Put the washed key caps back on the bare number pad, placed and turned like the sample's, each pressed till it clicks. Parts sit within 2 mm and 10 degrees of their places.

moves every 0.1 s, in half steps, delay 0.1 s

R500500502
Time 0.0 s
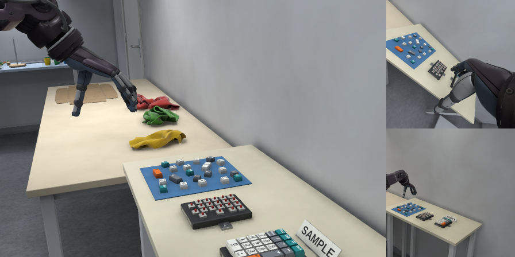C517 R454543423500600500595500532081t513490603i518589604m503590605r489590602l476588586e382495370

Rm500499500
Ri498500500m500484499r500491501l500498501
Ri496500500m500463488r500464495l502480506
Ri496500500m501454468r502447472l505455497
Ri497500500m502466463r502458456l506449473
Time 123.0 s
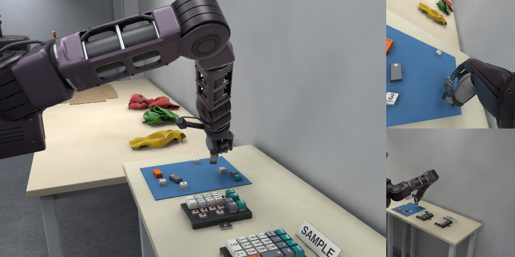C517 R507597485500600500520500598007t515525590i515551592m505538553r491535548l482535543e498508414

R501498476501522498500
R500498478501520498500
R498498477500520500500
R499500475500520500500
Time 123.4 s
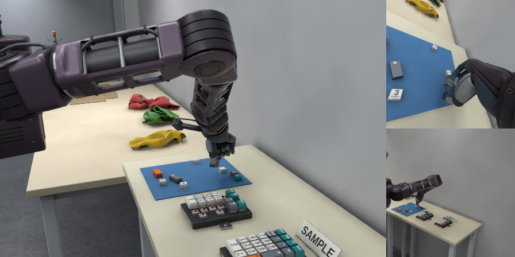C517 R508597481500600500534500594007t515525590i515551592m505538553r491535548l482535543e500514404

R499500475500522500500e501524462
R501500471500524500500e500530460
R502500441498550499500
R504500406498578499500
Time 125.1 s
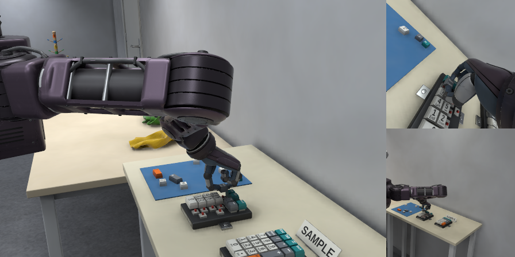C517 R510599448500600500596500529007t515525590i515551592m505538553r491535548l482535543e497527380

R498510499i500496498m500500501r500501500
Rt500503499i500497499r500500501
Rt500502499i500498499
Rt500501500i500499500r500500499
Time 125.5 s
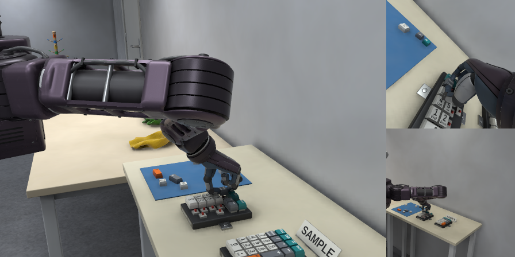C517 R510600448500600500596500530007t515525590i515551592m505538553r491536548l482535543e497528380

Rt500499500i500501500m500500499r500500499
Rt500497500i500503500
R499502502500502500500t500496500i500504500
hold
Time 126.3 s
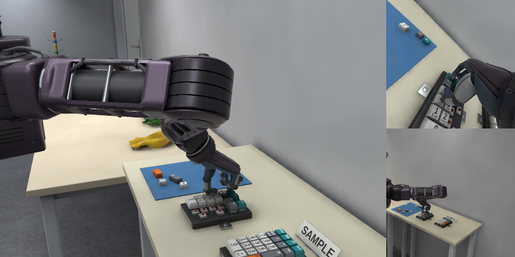C517 R509600448498600499596502529013t515521590i515555592m505538553r491536547l482535543e497528380

R471498490497500512500i499501500m500499504r500500501l500500501
R477508493m500498506r500498505l500498505
R488516497t499501500m500499507r500499504
R497518501m500500505l500500502
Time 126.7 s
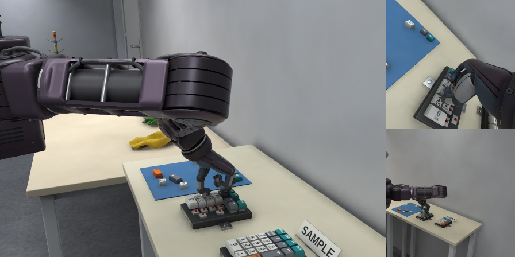C517 R505600446492600498595508529012t515522590i514556591m505536557r492534550l482533546e496527379

R497520501r500500502l501500501
Rl501500501
Ri499502504
Ri499503504r500500502l500500501
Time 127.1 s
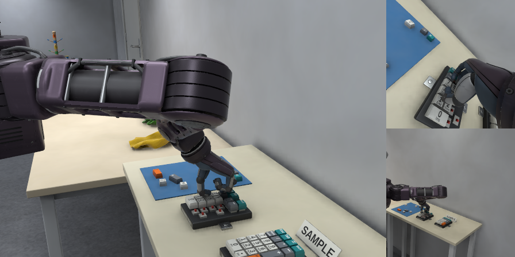C517 R505601446493600498596507528011t514523590i515555589m505537561r492534553l482533548e496528379

Ri499503505
hold
R496508500i499504505
R496496500498498499500i499504505
R495486511500500496500i499504505
R494482530502504492500e511490532
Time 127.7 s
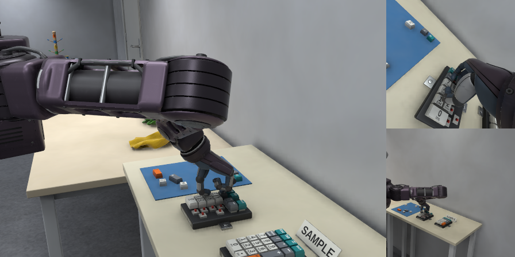C517 R505600446493600498596507529011t514523590i514556592m505537561r492534555l482533549e496528379

R490486557502508492500i500501501e521488570
R486492582502512492500i500498498m500500501l500500501e525478612
R483498603501514494500i500498497e521464644
R481498616500516496500r500499501e507454664
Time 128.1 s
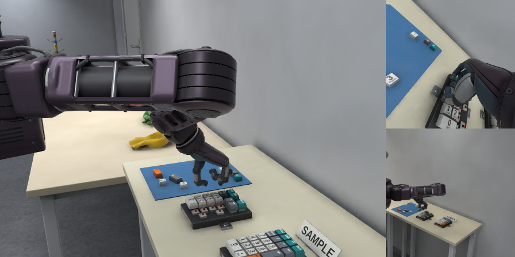C517 R503598456498600500597502524012t514523590i514558594m505537561r492534555l482533549e500526391

R481498622501518498500i500499499e487450667
R480498628500520500500l501500500e467448673
R481498631500520500500e452460661
R479498630500518500500e449490637
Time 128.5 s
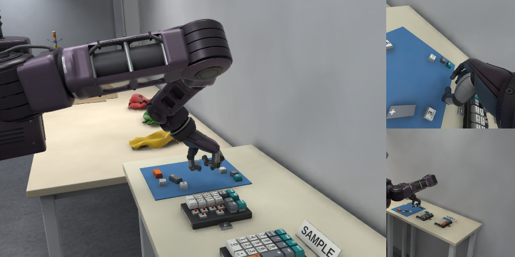C517 R500598478500600500599500513011t514523590i514557592m505537562r492533556l482533550e498517423

R480502619500516500500e451516610
R481504607501514498500
R483508590501512498500
R486512569503510499500e471546550
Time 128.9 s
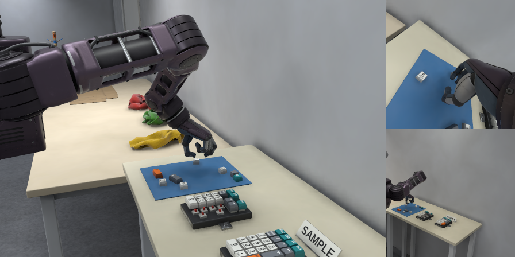C517 R497598502500600499600500501011t514523590i514556592m505537562r492533556l482533550e488517446

R491512547502508501500e482548531
R496510527e493542514
R497508514e496528507
R498504504501500498500e502518501
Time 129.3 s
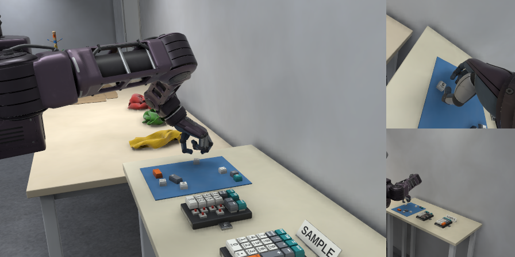C517 R495601512499600500600501495011t514523590i514556592m505537562r492533556l482533550e484526454

hold
hold
hold
hold
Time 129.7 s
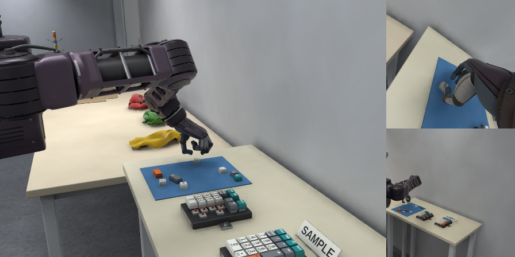C517 R495601513500600500600500495011t514523590i514556592m505537562r492533556l482533550e484528454

R497512501
R498524499
R498528499e499532502
R500522500
R498516499
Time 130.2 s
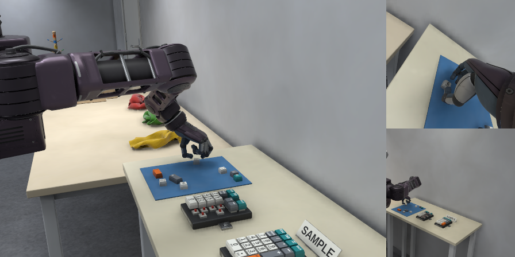C517 R495605513500600500600500495011t514523590i514556592m505537562r492533556l482533550e484531454

R497508501t501504500i501494500
R497504501
Ri501494500
R498500499t500498500i500499499
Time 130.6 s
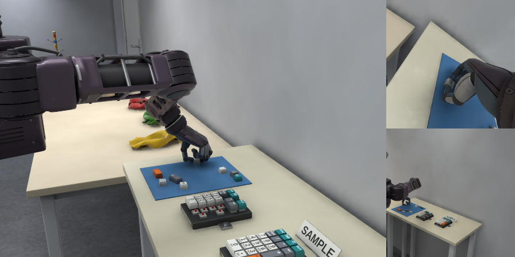C517 R495607513500600500600500495007t515525591i515552592m505537562r492533556l482533550e484534454

Rt500501499i501497498r500500499
Rt500505498i501495497m500500497r500500498l500500498
Rt500507497i501494497r500500497
R498496499l501500498
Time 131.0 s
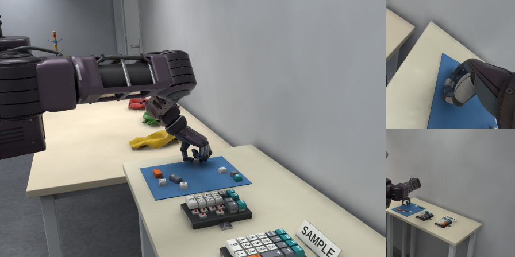C517 R495607513500600500600500495007t515525590i515551591m505537561r492533555l482533549e484534454

R498490499t501507497i501493497m500500497r500500498l501500498
R498468499r500500498e503472499
R497446496m500500497r500500498l500500498
R498442481500498500500e510432485
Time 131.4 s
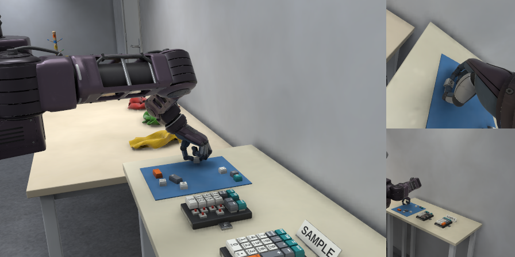C517 R495605513500600500600500495006t515525590i515551592m505537557r492533552l483533547e484532454

R501456461500494500500m500500498r500500498l500500498e515428474
R505476436500490500500e519424460
R508492415500488500500m500500498r500501498l500501498e527440444
R511498396500488500500e536454426
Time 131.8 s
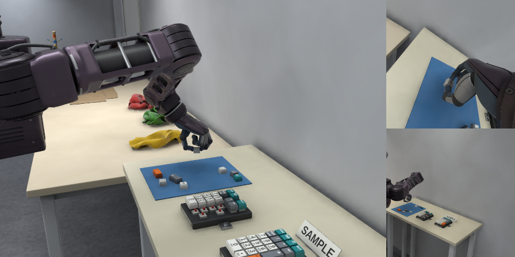C517 R496597506500600500600500499006t515525590i515551592m505537555r492533550l482533545e487519449

R511500383498486499500e542470409
R510500374497484501500m500501499r500501499l500501499e540474395
R510500369497484501500e536478384
R511498368499484502500e531488368
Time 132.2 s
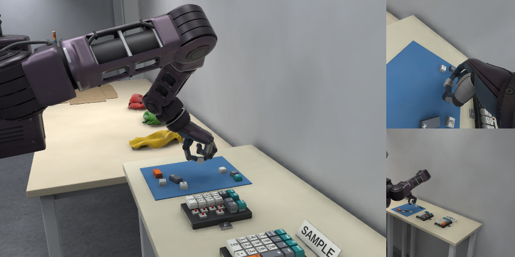C517 R498597485501600500600499508007t515525590i515551592m505537553r492534548l482534543e494511433

R510498369500482500500e523494362
R510500374500482500500r499501499e511502354
R511500381498484499500e500518349
R509504391498486499500e489538341
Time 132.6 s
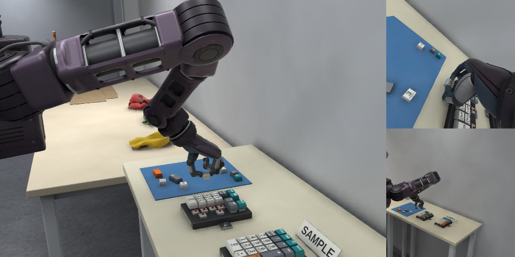C517 R501596459500600501598500520007t515525590i515551592m505538553r492535547l482535543e499510406

R508504406498488499500e477544346
R505506427500492500500e470546374
R502506445500494500500e470536407
R501506470e479528447
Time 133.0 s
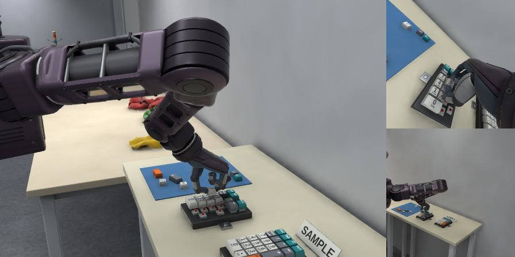C517 R503597441500600501596500528007t515525590i515551592m505538553r491536547l482535543e495518378

R501506489e489522472
hold
hold
hold
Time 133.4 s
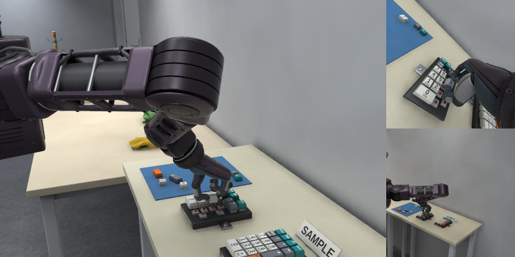C517 R503598436500600500596500529007t515525590i515551592m505538553r491536547l482535543e493522371

R497500501
hold
R497506501500498500500t501506498i501495498r500501500
R499514502500496500500t500505498
R499518502500496500500t500504498i500496498e499518497
R499514502m500500501r500500501l500500501e498520495
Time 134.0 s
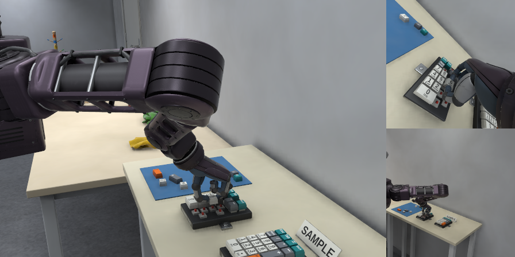C517 R503600436500600500595500530007t515525590i516551592m505538553r491536547l482535543e493523371

R499508502t500503499i500497499m500500502e497518492
Rr500499502l501499502e496514489
R497502501t500502499i500499499r500499500l501500500
Rt500500499i500500499m500500499r500500499l500500499
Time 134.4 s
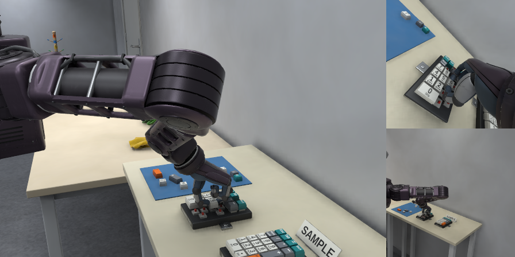C517 R503602437500600501595500531007t515525591i515551592m505538554r491536548l482535544e492526370

Rt500498500i500502500
Rt500495501i500504500
Rt500496501m500500499
Rt500499500
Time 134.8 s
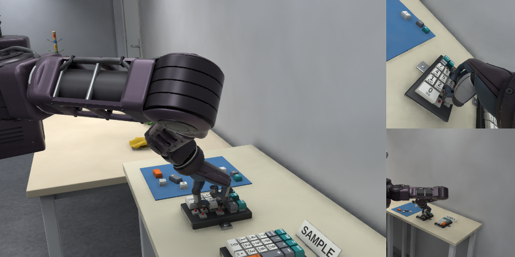C517 R503602436500600501595500531010t515523591i515552591m505538553r491536547l481535543e492526370

R497494501498498504500i499503501
R494484499496498507500i499504501e492500485
R485482495495500511500t500501500i499504501m500500501e490502480
R475490488497500512500i500502500m500499504r500498502l501498502
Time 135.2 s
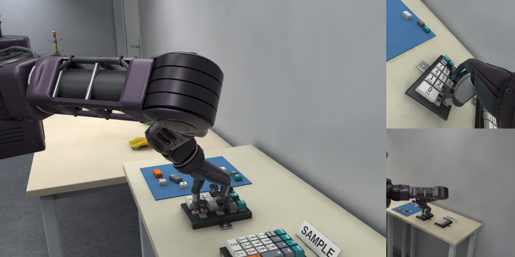C517 R503601436498600500595502532013t515521591i514555592m505538553r491536547l481535543e492526369

R472502489497500510500i500500499m500498506r500499505l501499504
R483514494497500505500i500499500m500499506r500499505
R494518499m500500505l500500502
R497518501r500500502l500500501
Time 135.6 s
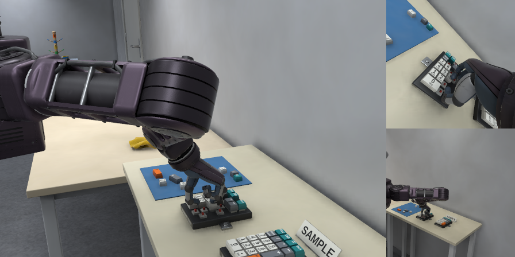C517 R499600434492600498595508532012t514522591i514556591m505536559r492534552l482533546e490527366

R498518499r500500502l500500501
Rl500500501
Ri499502504l500500501
Rr500500501l500500501
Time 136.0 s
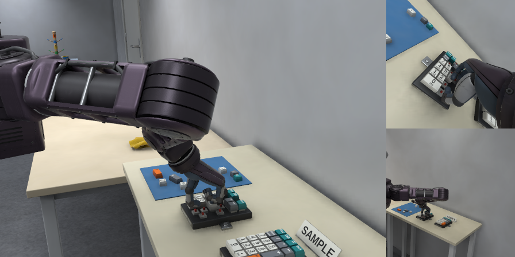C517 R499601434494600498595507532011t515522591i515555589m505536561r492534554l482533548e491528367

Ri499503505
R496512500i499504505l501500501
R494502499499500502500i499504506
R496490503499500497500i499505506
R506484521501500494500
R516484545502498492500
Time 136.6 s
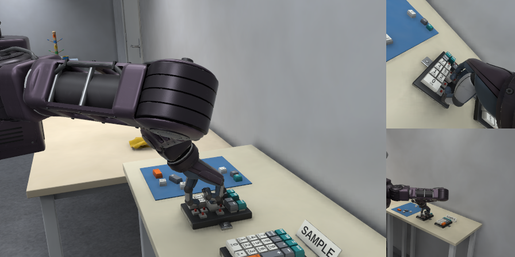C517 R498600434494600498595506532012t515522591i514556593m505536561r492534555l482533549e490528366

R527488573502496492500i500500499
R533494592502496492500i501497497m500500501l500500501e539486588
R539498606503494495500
R546500616501494498500i500498498
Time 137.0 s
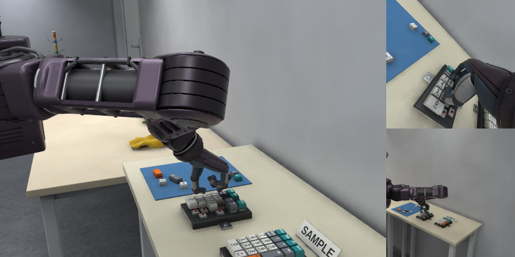C517 R503598446499600499594501533013t515522591i514558594m505536562r492534555l482533549e496526378

R548500621500494500500
R546500620500494500500e514500612
R541502611e507500599
R538506601501496498500e502506588
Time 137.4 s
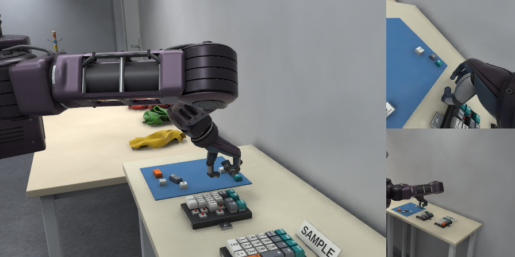C517 R512598469499600499593501537012t515522591i514556592m505536562r492534555l482533550e501525399

R531508582503496499500e498510568
R524512561e496510554
R513512537501498498500e497512534
R507506521
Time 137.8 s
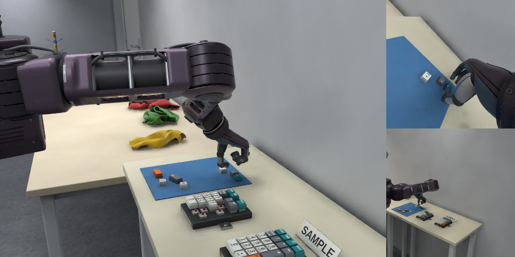C517 R519600485499600500592501539012t515522591i514556592m505536562r492534555l482533550e500527414

R501504507
R499504502
hold
hold
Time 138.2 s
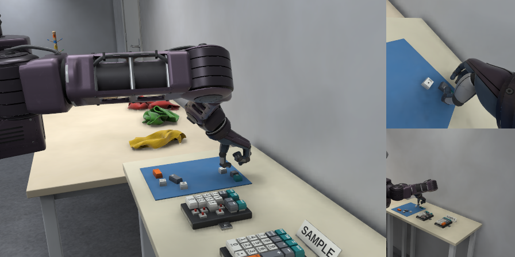C517 R520601488500600500592500540012t515522591i514556592m505536562r492534555l482533550e500528417

hold
R497512501
R497522501
R497528501
R498524499
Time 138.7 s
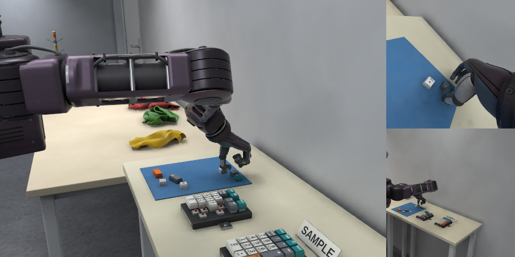C517 R520603488500600500592500540012t515522591i514556592m505536562r492534555l482533550e500530417

R498516499
R497508501t500504500i501495500
R497502501
Rt500504500i501495500
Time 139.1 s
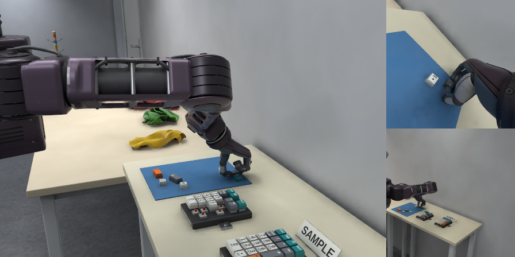C517 R520607488500600500592500540010t515523591i514555592m505536562r492534555l482533550e500532417

Rt500500499i500499500
Ri500497498
Rt500503498i500495497m500500498r500500498l500500498
Rt500506498i501494497m500500497
